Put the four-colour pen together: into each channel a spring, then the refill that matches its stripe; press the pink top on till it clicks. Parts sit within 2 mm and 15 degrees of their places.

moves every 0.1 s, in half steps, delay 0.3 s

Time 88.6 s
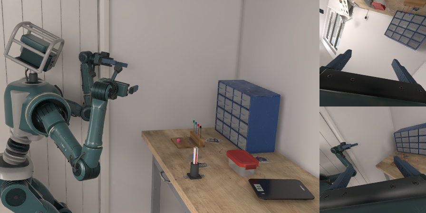C514 R466578638526507596595516473110e436648584 L452572740590508457540523589110e405643758

hold
R500496500 L500496500
R500486500e500486500 L500486500e500486500
R500472500e500472502 L500472500e500472500
R500458500e500458500 L500458500e500458500
R500450500e502450496 L500450500e502450502
R500448500e502448496 L500450500e502448502
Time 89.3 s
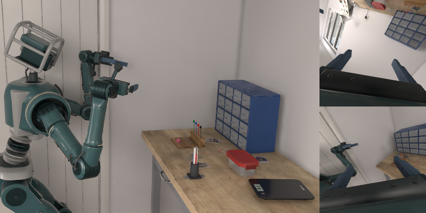C514 R466575638526507596595516473110e436645583 L452569740590508457540523589110e406639758

R500450500e500452498 L500452500e502450502
R500456500e500456500 L500456500e500456500
R500458500e500458500 L500456500e500456500
R500460500e500460500 L500458500e500458500
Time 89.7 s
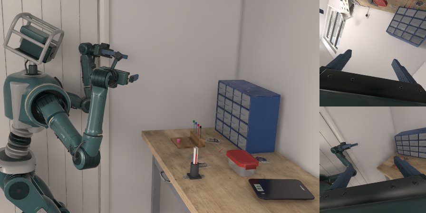C514 R466564638526507596595516473110e437634583 L452559740590508457540523589110e406629758

R500460500e500460500 L500458500e500458500
R500462500e500462502 L500462500e500462498
R500460500e500460502 L500462500e500462498
R500458500e500458500 L500458500e500458500
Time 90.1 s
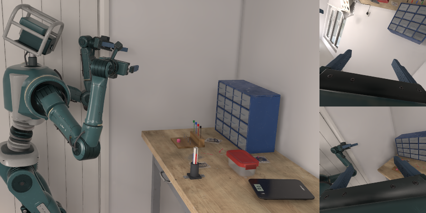C514 R466556638526507596595516473110e437625583 L452550740590508457540523589110e406620758

R500458500e498458500 L500456500e500458500
R500466500e498466504 L500464500e496466498
R500480500e498480508 L500480500e494480498
R500492500
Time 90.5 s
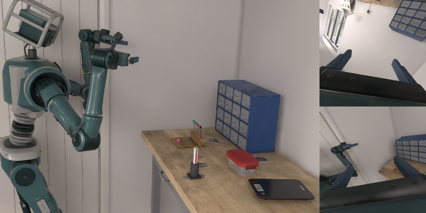C514 R466547638526507596595516473110e437617583 L452541740590508457540523589110e406611758

hold
hold
hold
hold
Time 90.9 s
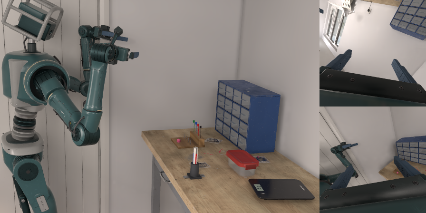C514 R465545638526507596595516473110e436614584 L452539740590508457540523589110e405609758

hold
B502497499
B504493498
B507489496
B509485495
B511481493
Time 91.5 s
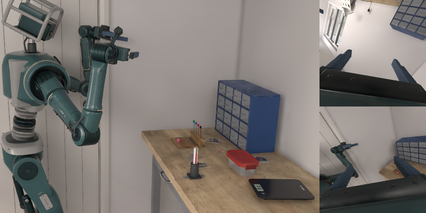C514 R466544638526507596595516473110e437614583 L453538740590508457540523589110e407609757

B513478492
B515475491
B517471490
B519469490
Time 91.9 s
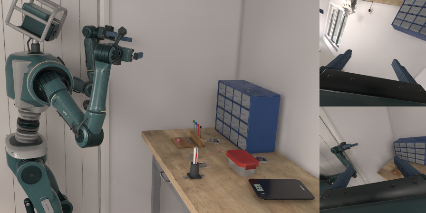C514 R472544632528507596595516472110e443614577 L461538734589508456541523588110e415609752

B520466489
B521464488
B522462487
B523461486
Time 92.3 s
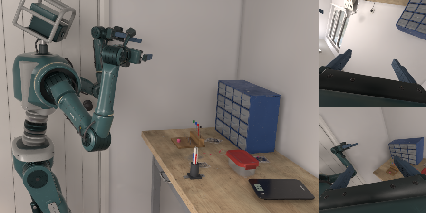C514 R482544621530507595594516469110e452614566 L474538723588508453544523587110e430609742

B524460486
B524460486
B524460486
B524460486
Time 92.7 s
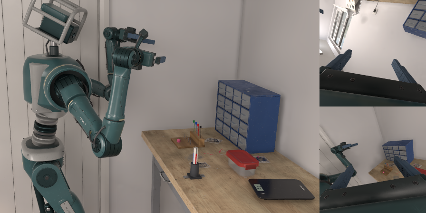C514 R496544605534507594592516465110e463614552 L491538708586508450547523585110e448609728

B523461486
B523462487
B522463487
L498500500 B521465488
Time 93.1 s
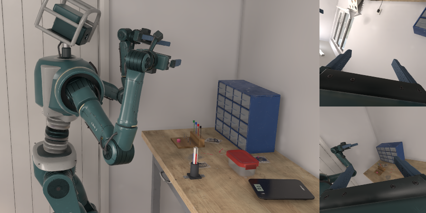C514 R509544589538507592591516462110e475614537 L509538692584508446551523583110e467609714

B519468489
B517471490
B516473491
B514476492
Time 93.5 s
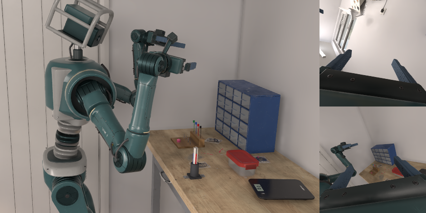C514 R521545574541507591589516458110e484614523 L524538676582508443554523581110e482609701

B512480493
B510484494
B507488496
B505492497
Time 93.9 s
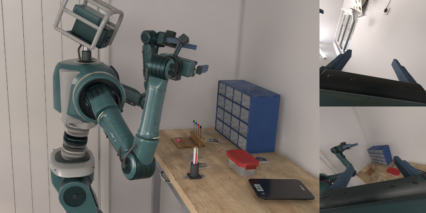C514 R528545563543507590588516456110e490614514 L535539665581508441556523580110e493609691

B503496498
hold
hold
hold
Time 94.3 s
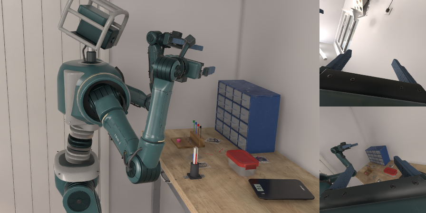C514 R532544558544507589588516455110e492614510 L539538660580508440557523579110e497609687

hold
hold
hold
hold
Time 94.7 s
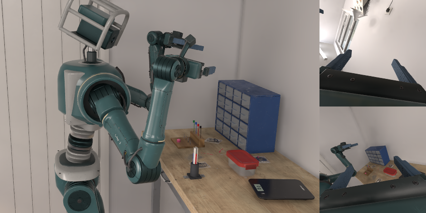C514 R531544558544507589588516455110e492614510 L539538660580508440557523579110e497609687

E510504
E534515
E568529
E601543
E623553
E631557
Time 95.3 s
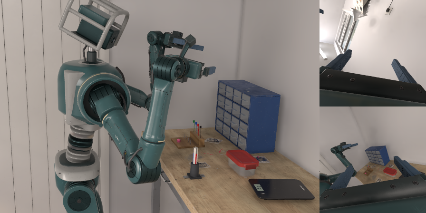C514 R532544558544507589588516455110e492614510 L539538660580508440557523579110e497609687

E622553
E597542
E560526
hold
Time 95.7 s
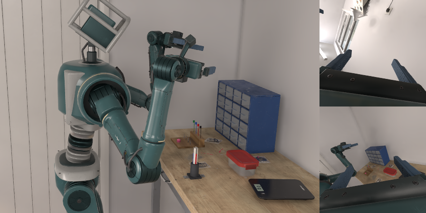C514 R532544558544507589588516455110e492614510 L539538660580508440557523579110e497609687

hold
hold
hold
hold
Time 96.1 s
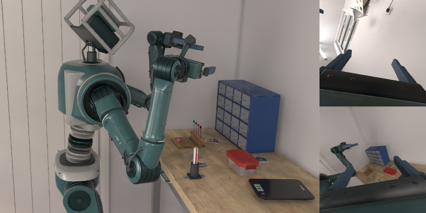C514 R532544558544507589588516455110e492614510 L539538660580508440557523579110e497609687

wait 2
L502498501500498500500
L505496506498496499500
L511490515496490495500
L519486525493484493500e496504517
L522478532492478490500e496504524
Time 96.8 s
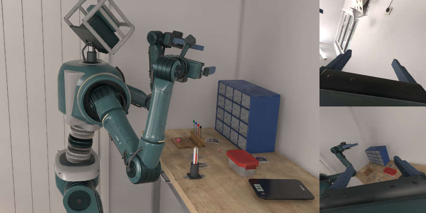C514 R532544558544507589588516455110e492614510 L539538660581508441556523580110e497609687

L525472541492474487500e495504525
L526464550491470482500e494504527
L525460559491466477500e490506532
L521454565492462473500e489506536
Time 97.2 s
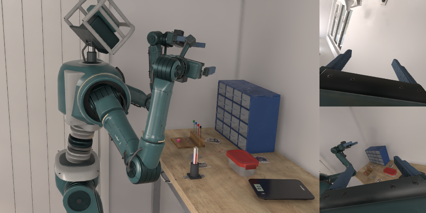C514 R532544558544507589588516455110e492614510 L544534667589499453545524586110e496609691

L512446571494460467500e486506541
L502440574498458460500e484506545
L489432573502458455500e482506548
L476430563510458451500e479504549
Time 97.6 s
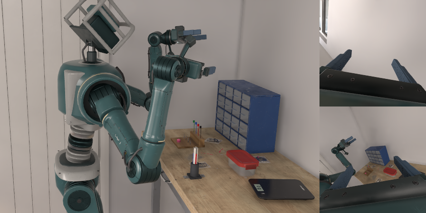C514 R532544558544507589588516455110e492614510 L548524680595479479526523594110e494610699

L459428552517460446500e475504551
L445428535525462442500e473504554
L434434511534466441500e470502554
L428446482545470441500e467500552
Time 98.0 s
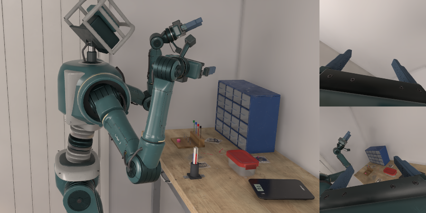C514 R532544558544507589588516455110e492614510 L544509694585448504502512599110e489611709

L426462452556472444500e463500554
L430484425565476448500e460494558
L443512403574482456500e458496554
L459546387583484465500e455494551
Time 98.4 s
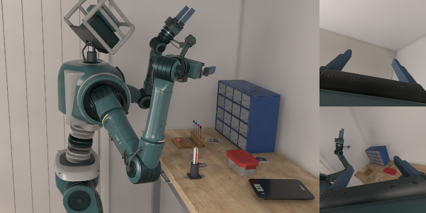C514 R532544558544507589588516455110e492614510 L529498691555417499479485597110e483611721

L476582379591486473500e452492552
L498620382596486484500e449490553
L519652399598486495500e449486550
L533680423600484506500e448484544
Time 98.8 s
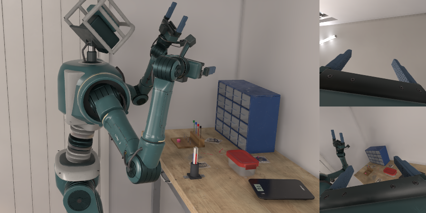C514 R532544558544507589588516455110e492614510 L520506669535418455458444571110e473609732

L544702457599480515500e446486540
L549714495596476522500e448480537
L551718532593472527500e449476535
L544710569589468532500e447478534
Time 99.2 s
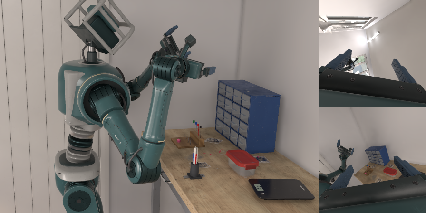C514 R532544558544507589588516455110e492614510 L526541652544466417454412512110e462607742

L535700601584464536500e451476529
L520682626577462536500e451476525
L506660643573460535500e453480523
L492632652567458534500
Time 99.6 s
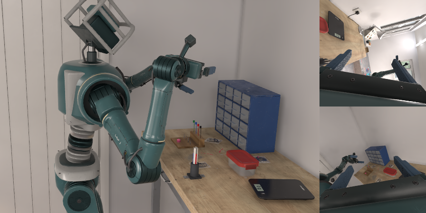C514 R532544558544507589588516455110e492614510 L535585664563530428479417448110e451603749

L479608653562458530500
L471584648555460526500
L464564638549462524500
L460546625542464519500
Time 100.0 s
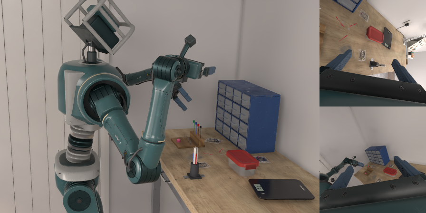C514 R532544558544507589588516455110e492614510 L535614695566570473516451414110e442598753

L460532608537468516500
L462522588531474514500
L468512571524478511500
L475506553519482508500
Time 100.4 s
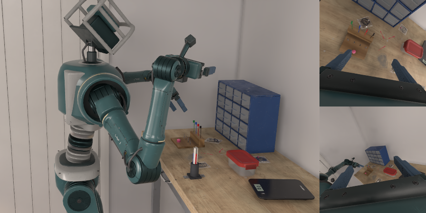C514 R532544558544507589588516455110e492614510 L527625722557581513544484412110e435595755

L481504535513488506500
L490502518508494503500
hold
L500500500500500500500
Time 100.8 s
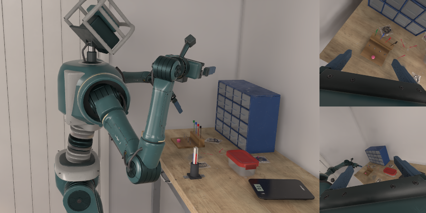C514 R532544558544507589588516455110e492614510 L522627734548582532556499417110e432594756

hold
hold
L511522505500500500460
L524548514500500500460
L537576523500500500460
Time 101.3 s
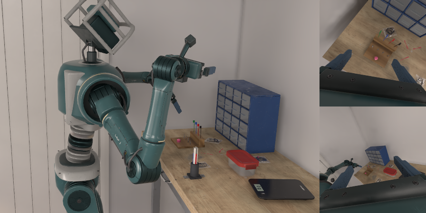C514 R532544558544507589588516455110e492614510 L521627735548581533557500418110e432594756

L544590528500500500460
L548598528500502500460
L547594527500502500460
L539574522500500500460
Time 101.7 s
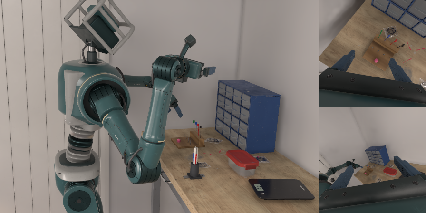C514 R532544558544507589588516455110e492614510 L527639738547581533557500418084e435599754

L524552514500500500460
L513526506501500498463
hold
hold
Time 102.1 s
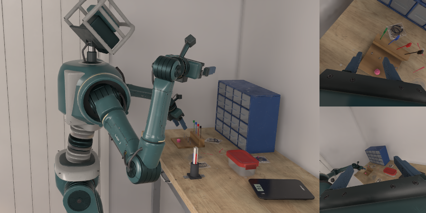C514 R532544558544507589588516455110e492614510 L536656743547582533557500418048e440606751

hold
L507510507
L512522511497500501500
L514526512
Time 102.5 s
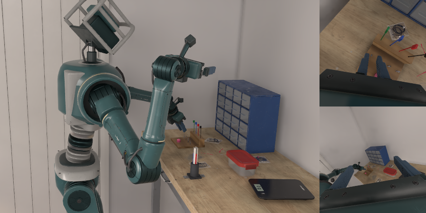C514 R532544558544507589588516455110e492614510 L537658744548581533557500418015e440607751

L512522511
L508514506
L505508503
hold
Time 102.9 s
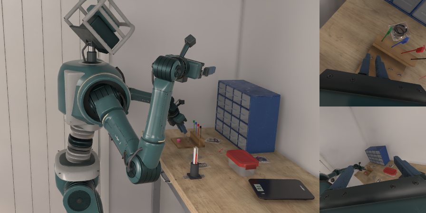C514 R532544558544507589588516455110e492614510 L539662746547582532557499418015e442608749

hold
hold
L500500500500500500484
hold
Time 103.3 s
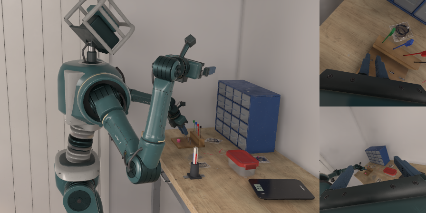C514 R532544558544507589588516455110e492614510 L540664746547582532557499418015e443609749

hold
hold
hold
hold
hold
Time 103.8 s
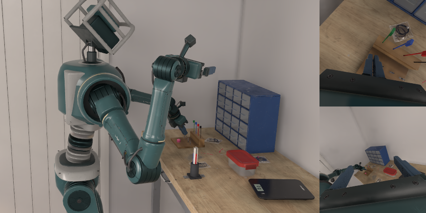C514 R532544558544507589588516455110e492614510 L540664746547582532557499418003e443609749

hold
L500478500
L500452500
L500422500500502500500
L502406497500506500500e500460514
L501396491500518500500
L502400480499530502500
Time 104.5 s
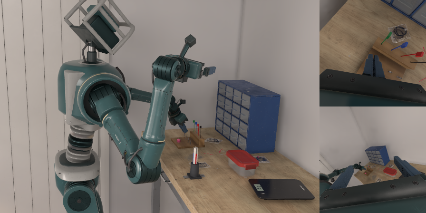C514 R532544558544507589588516455110e492614510 L540657746548582532557499418003e442606750

L501414457499536502500
L503432432500536500500
L504460410500536500500
L503484400499536502500
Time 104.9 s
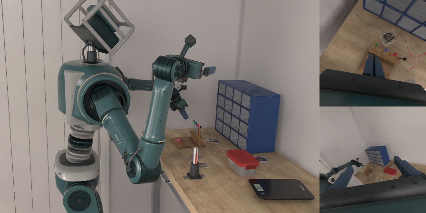C514 R531544558544507589588516455110e492614510 L540636743552582525544500410003e441598753

L503498397499538502500
L502502395499538502500
L502502395500538500500
L500500393500538500500
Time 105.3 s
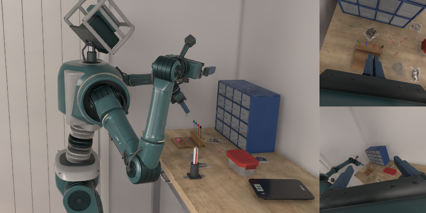C514 R532544558544507589588516455110e492614510 L540629724556582511518500402003e445598752

L500502393497536501500e541508482
L499502395497536501500
L501500396500538500500
L500500393500538500500
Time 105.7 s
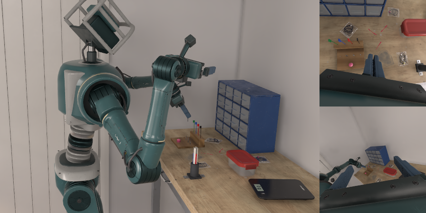C514 R532544558544507589588516455110e492614510 L540629702557582495491500400003e452601749

L500502393499536502500
L499502395499536502500
L501500396500538500500
L499500395500538500500
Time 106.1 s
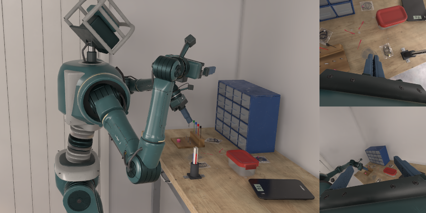C514 R532544558544507589588516455110e492614510 L540629680553583480465500406003e463603743

L500500393500538500500
L499500395500536500500
L500502398500536500500
L498504404499534502500
